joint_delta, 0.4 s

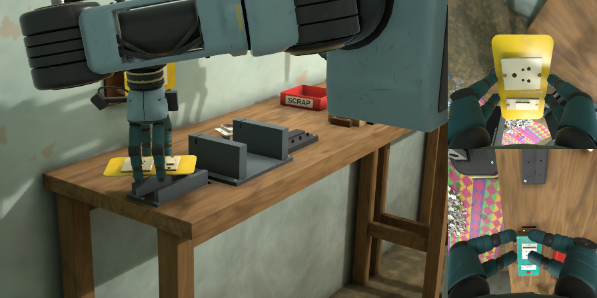R joints 104 91 -104 108 -90 89 -163, 394 -432 144, 0 0 -100, 100 0 0, 14, tips 19 -15 109, 19 15 109, -19 15 109, -19 -15 110. L joints 78 39 -90 105 -99 82 11, 444 122 63, -1 -8 -100, 58 -81 6, 75, tips 19 46 131, 19 -46 131, -19 -46 131, -19 46 131. Torso joints 673. Base. Camera -313 898 434, 59 -75 -31, -79 -62 0

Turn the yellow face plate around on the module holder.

R500500500500500500500499t500500500i500500500m500500500r500500500 L488501510505485505961485t500494500i500512500m500512500r500489500 B500500500
